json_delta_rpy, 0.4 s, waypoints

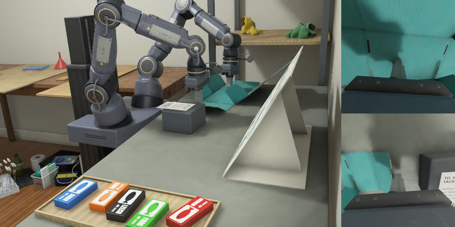R 450 -124 845, 0 7 -100, -6 -100 -7, 0. L 463 197 815, -1 -17 -98, -6 -98 17, 0. Base. Camera 942 -1291 1237, -44 84 -31, 89 45 -6

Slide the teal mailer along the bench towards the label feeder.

{"right": {"position": {"x": -0.1, "y": -3.4, "z": -9.8}, "rotation": {"roll": 2.8, "pitch": -0.4, "yaw": 0.0}}, "left": {"position": {"x": -1.7, "y": 0.0, "z": -12.4}, "rotation": {"roll": -0.1, "pitch": 0.4, "yaw": -0.1}}, "base": {"forward": -0.1, "left": 0.1, "turn_left": 0.0}}
